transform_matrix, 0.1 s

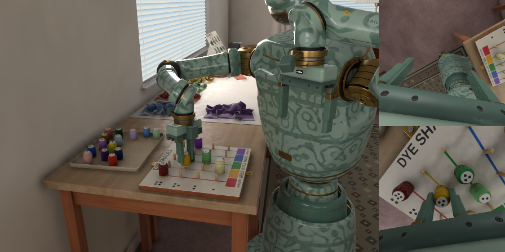R 491 -109 57, 0 0 -100, -97 -24 0, 30. L 405 271 276, 0 0 -100, 0 -100 0, 110. Base. Camera 968 746 524, -47 -81 -35, -86 51 -3
right matrix: 0.240 -0.971 0.000 0.491 -0.971 -0.240 0.000 -0.109 0.000 0.000 -1.000 0.057; gripper: 0.030
left matrix: 1.000 0.002 -0.003 0.405 0.002 -1.000 0.001 0.271 -0.003 -0.001 -1.000 0.276; gripper: 0.110
base: 0.000 0.000 0.000

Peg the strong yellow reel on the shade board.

right matrix: 0.240 -0.971 0.002 0.491 -0.971 -0.240 0.001 -0.109 0.000 -0.002 -1.000 0.044; gripper: 0.025
left matrix: 1.000 0.003 -0.003 0.406 0.003 -1.000 0.001 0.271 -0.003 -0.001 -1.000 0.276
